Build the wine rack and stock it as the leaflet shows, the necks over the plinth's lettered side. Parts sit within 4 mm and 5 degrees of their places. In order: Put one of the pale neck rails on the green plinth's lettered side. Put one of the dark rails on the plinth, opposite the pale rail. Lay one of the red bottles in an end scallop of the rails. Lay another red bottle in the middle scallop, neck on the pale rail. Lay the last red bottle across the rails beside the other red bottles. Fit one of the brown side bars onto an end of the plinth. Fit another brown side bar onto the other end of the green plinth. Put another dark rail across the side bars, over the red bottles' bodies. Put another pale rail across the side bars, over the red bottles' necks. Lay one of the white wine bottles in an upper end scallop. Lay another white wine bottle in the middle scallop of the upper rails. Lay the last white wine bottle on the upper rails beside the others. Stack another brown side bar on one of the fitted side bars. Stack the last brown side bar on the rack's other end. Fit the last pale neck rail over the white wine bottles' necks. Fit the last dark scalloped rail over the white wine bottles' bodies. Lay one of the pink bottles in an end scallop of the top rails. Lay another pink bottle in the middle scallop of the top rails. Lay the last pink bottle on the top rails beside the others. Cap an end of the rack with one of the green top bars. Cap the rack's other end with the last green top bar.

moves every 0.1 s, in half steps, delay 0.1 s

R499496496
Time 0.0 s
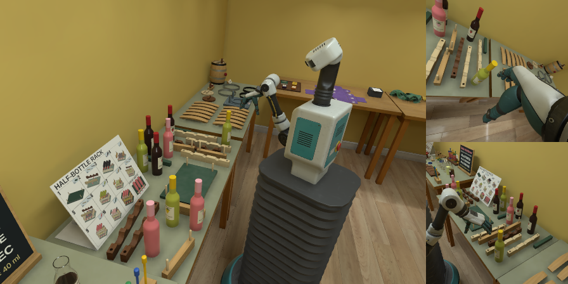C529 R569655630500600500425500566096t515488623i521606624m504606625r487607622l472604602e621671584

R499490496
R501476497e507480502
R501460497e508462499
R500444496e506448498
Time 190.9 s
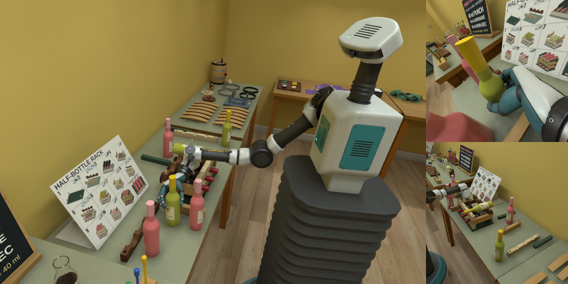C529 R475700469518558420403500478050t516514625i521578625m504580625r487577622l472575609e566652501

R501482497
R501472497
R501462497
R502452499
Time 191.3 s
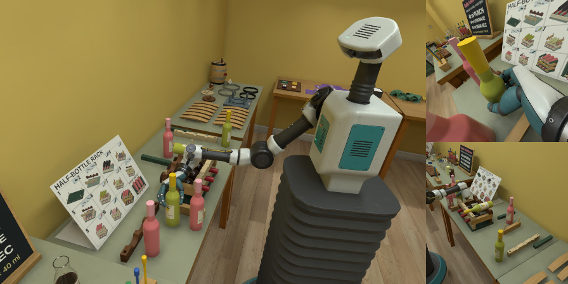C529 R475697469518558420403500478050t514514624i520578625m504580625r487577622l472575609e567653501

R502452499
R502458499
R502472499
hold
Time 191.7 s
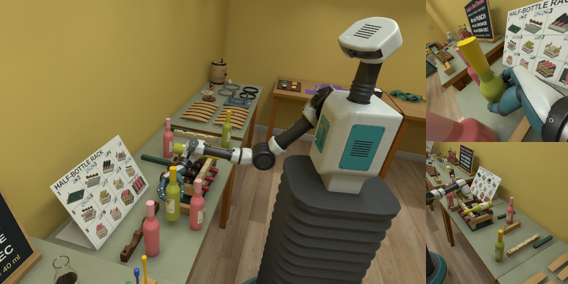C529 R475689469518558420403500478050t514514624i520578625m504580625r487577622l472575609e569655500

hold
hold
R514470509507492512500
R528446522515484522500
R534436528519480527500
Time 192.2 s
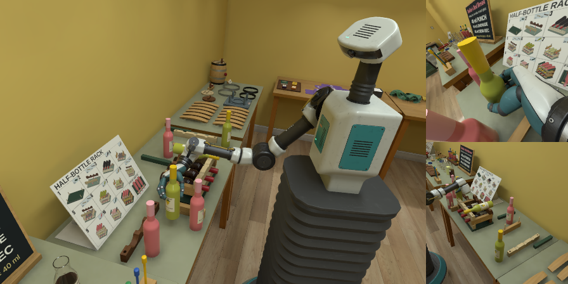C529 R476687470518559422403497476050t514514624i520578625m504580625r487577622l472575609e570655501

R533440530521480526500
R528444534522480528500
R525450537521482526500
R523456543523482526500
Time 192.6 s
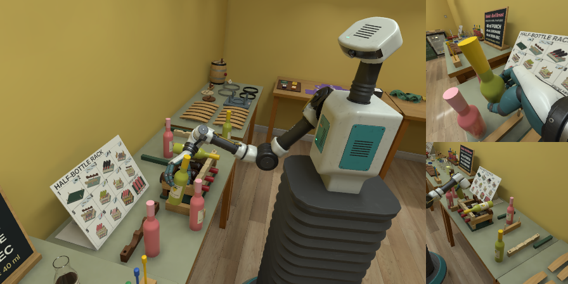C529 R482676477515574434410483461050t514514624i520578625m504580625r487577622l472575609e574658505

R522460547523484526500
R519466550525484527500
R518470553525486527500
R516474554525486525500
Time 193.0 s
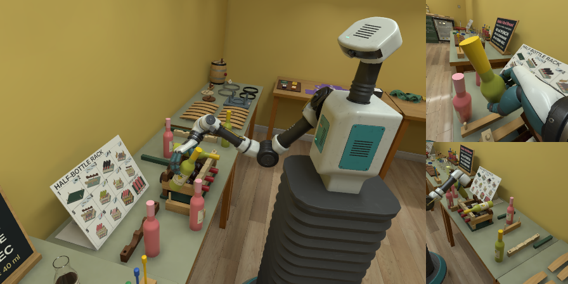C529 R486670488506586449419474447050t515514625i520578625m504580625r487577622l472575609e576658513

R514476554526486524500
R513478555526486524500
R511482556526486524500
R509488557526486524500
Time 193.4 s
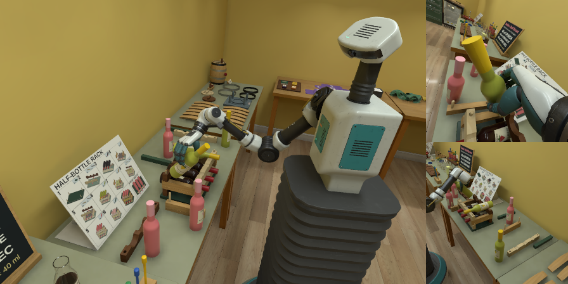C529 R488666501494594466431472434050t515514625i520578625m504580625r488576622l472575609e579657521

R507492557526486524500
R505498558528488523500
R505504558528488523500
R503510557528486523500
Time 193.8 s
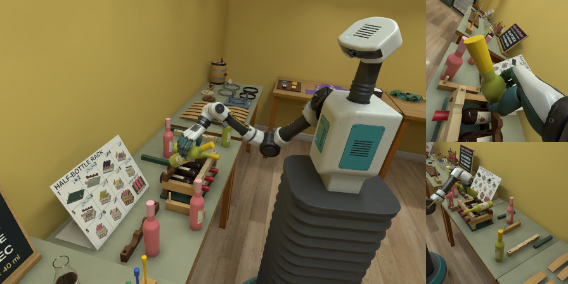C529 R489666515479597484442475422050t516514625i520578625m504580625r488575621l472575609e583655529

R500514556528486523500
R501520553528488523500
R500522551531488525500
R500524545530486523500
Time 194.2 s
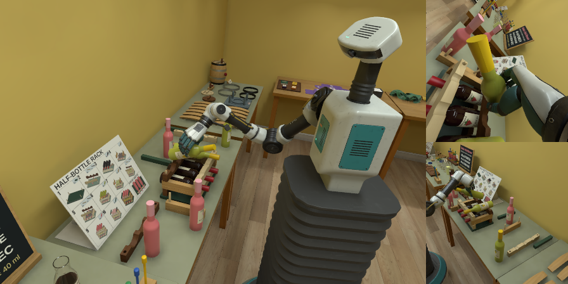C529 R488671528464593501454483413050t517514625i520578625m504579625r488575621l472575609e587654535

R502526538528484523500
R503530525528484523500t499536490i500480496m500489497r500497500
R503530514528486522500
R504516505516492513500
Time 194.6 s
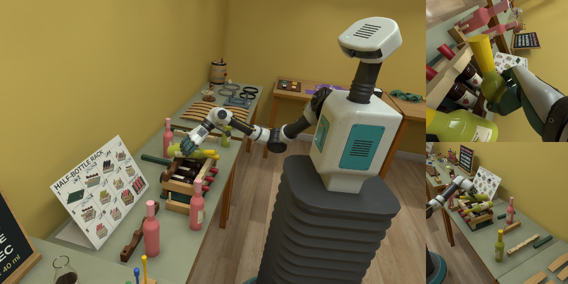C529 R487678537448584515466495406050t517514625i521578625m504579625r488575621l472575609e593655538

R504500499507496506500
hold
hold
hold
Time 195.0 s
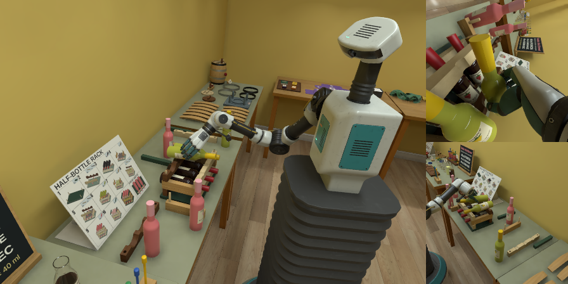C529 R487680538442580518470501404050t517514625i521579625m504580625r488575622l472575609e595656537

Rt498535490m501489497r500496499
hold
hold
hold
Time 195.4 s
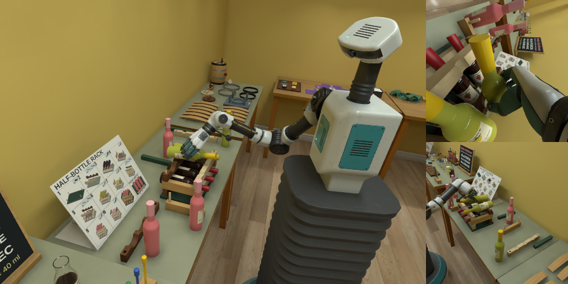C529 R487680538442580518470500405050t516514624i521578625m505580625r487575622l472575609e595656537

R503498497504500509500
R505504496508498516500
R505506496509496518500
R503506497508496516500
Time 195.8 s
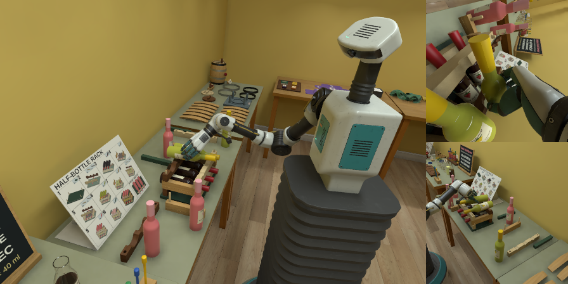C529 R487682538437575520471502404050t516514624i522578625m505580625r487575622l472575609e597657536

R503514497506498510500
R503518497
R503518497t497535491
R503512497
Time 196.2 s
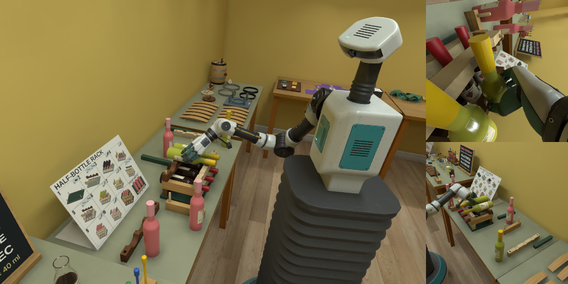C529 R486686538432570522472503404050t516514624i522578625m505580625r487575622l472575609e600659535

R503508497
R503504497
hold
R503496497
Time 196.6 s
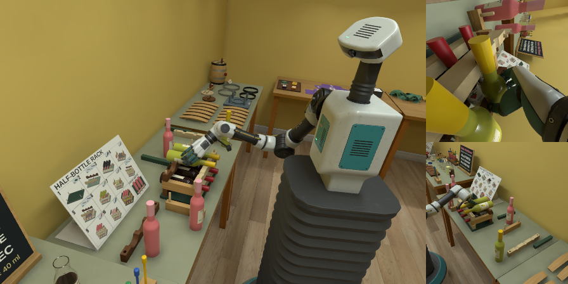C529 R486689538432570522472503404050t515514624i522578625m505580625r487575622l472575609e601660534

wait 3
R501496497t499518497i499490499m500494499r500498500
Rt500501500i500499500m500499500r500499500
Rt500498500i500502500m500502500r500502500l500502500
Rt500496500i500504500m500504500r500505500l500505500
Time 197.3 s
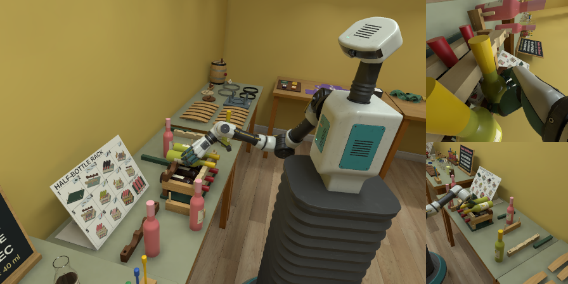C529 R486689538432570522472503404052t515513624i521579626m505580626r487575622l472575609e600660534

Rt499490499i500510500m500511500r500513500l500513500
Rm500508500l500513500
Rt499495500i500504500m499503500
hold
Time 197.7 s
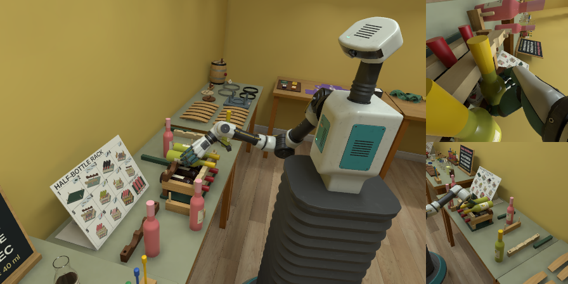C529 R486689538432570522472503404067t515507624i522588626m505589626r487586622l472587609e600660534

R504482500
R504454500
R504438499497502497500t501500500
R501442497492506495500t501501500
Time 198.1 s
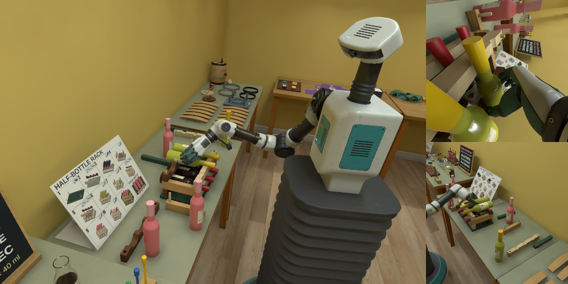C529 R487685538432570522472503404069t514504624i522588626m504588626r487588622l472590609e601659535

R499458498483510489500t500502500
R500470500477514485500
R503480503473516480500t500496500i499505500m500505500r500505500l500505498
R504484505471518481500
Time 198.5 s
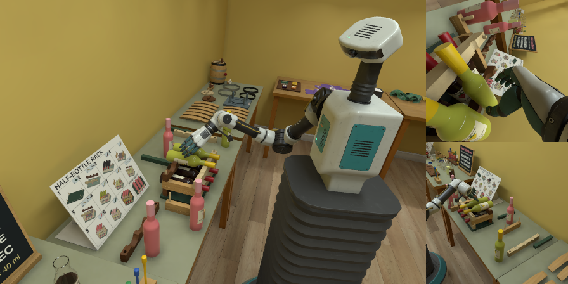C529 R487676538439577518466495406068t515505624i522588626m504588626r487588622l472590609e598656539

R507484506471518481500
R508484505471518481500
R507484508471518481500
R509486507471518481500
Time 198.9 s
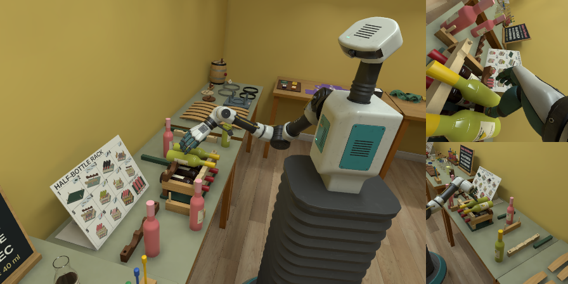C529 R489674539453588508452481414076t515501624i521592626m504593626r487593622l472595607e597652543

R510486509473518480500
R512486508473518480500
R512486510473518480500
R512486510471518481500
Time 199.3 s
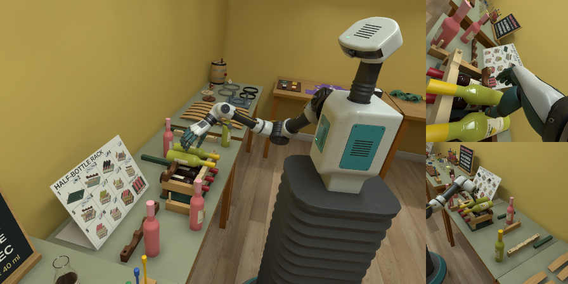C529 R491672541466594494438473427077t515501624i521592626m504593626r487593622l472595607e596649548

R512486508471518481500
R512488508473518480500
R512488510473518480500
R512488510473518480500
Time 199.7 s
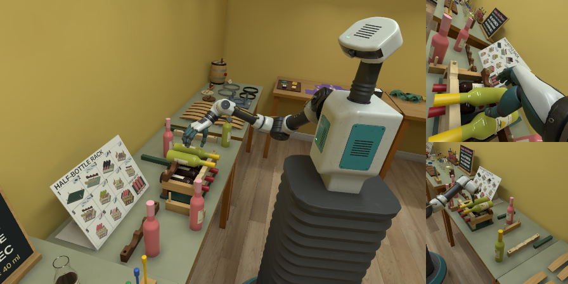C529 R494670543478595478424470442077t515501624i521592626m504593626r487593622l472595607e597645552

R511490506479516484500
R505494502
R502496499497502499500
hold
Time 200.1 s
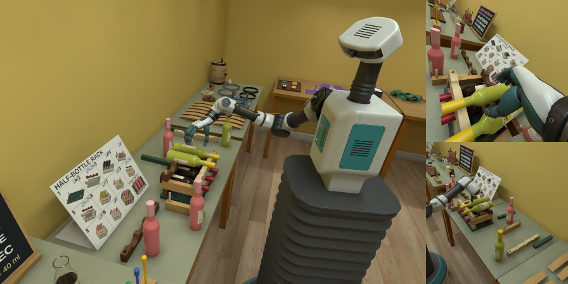C529 R496668544486593466416471455077t515501624i521592626m504593626r487593622l472595607e599642555

hold
B501497496
B505490485
R502498499 B510479469
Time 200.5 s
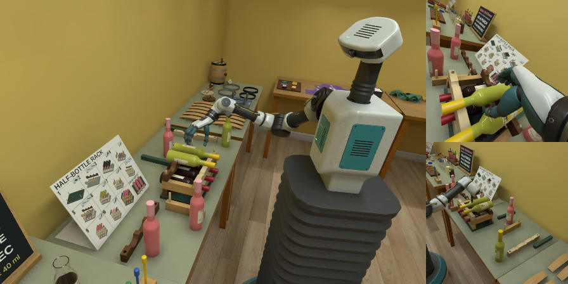C529 R496668545485593466416470455077t515501624i521592626m504593626r487593622l472595607e599642555

B515468454
B519460442
B521455435
B521452431
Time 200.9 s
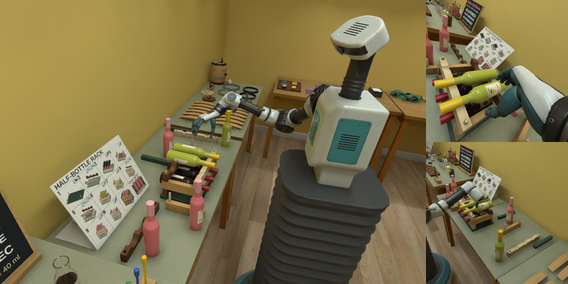C529 R505668572481593468411470466077t515501624i521593626m504593626r487593622l472595607e608642570

B521451430
B520456435
B517463444
B513471457
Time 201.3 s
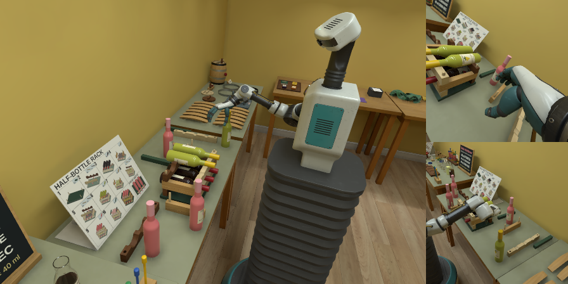C529 R525669614475593472406470485077t515501624i521593626m504593626r487593622l472595607e626642590

B509481471
B504492488
hold
hold
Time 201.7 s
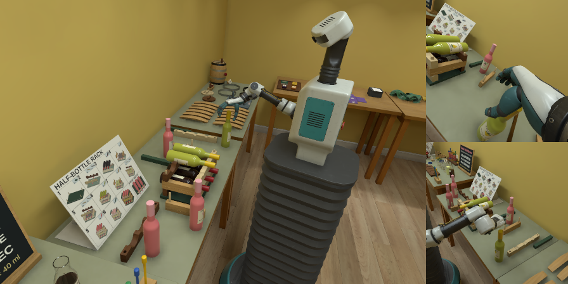C529 R537668631473593475405470494077t515501624i521592626m504593626r487593622l472595607e636643598

hold
hold
hold
hold
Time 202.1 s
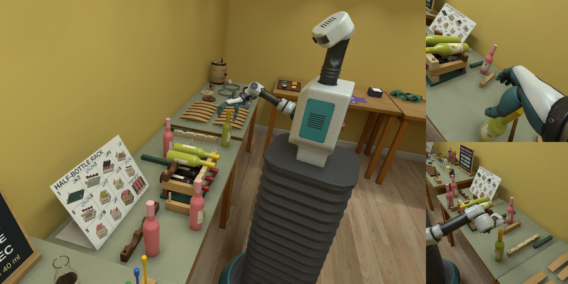C529 R537668630473593475405470493077t515501624i521593626m504593626r487593622l472595607e635643598

hold
hold
hold
hold
